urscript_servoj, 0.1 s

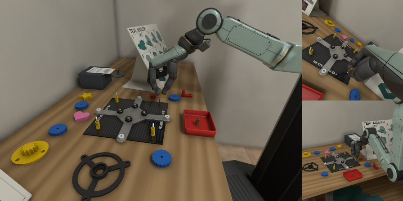R joints 24 -10 121 5 -73 -5, 481 -142 73, 3 2 -100, 94 -33 2, 1, tips 19 45 148, 31 65 150, 8 65 149, -13 52 67. Torso joints 664. Camera 611 375 317, -16 -86 -48, -99 17 2
servoj([0.4257, -0.1753, 2.1145, 0.0801, -1.2737, -0.0807])
rq_move(254)
set_thumb([0.019, 0.045, 0.148])
set_index([0.031, 0.065, 0.150])
set_middle([0.008, 0.065, 0.149])
set_ring([-0.013, 0.052, 0.067])
set_torso([0.664])

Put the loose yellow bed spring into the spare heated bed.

servoj([0.4262, -0.1794, 2.1020, 0.0816, -1.2554, -0.0821])
set_thumb([0.020, 0.053, 0.145])
set_index([0.030, 0.060, 0.148])
set_middle([0.007, 0.061, 0.147])
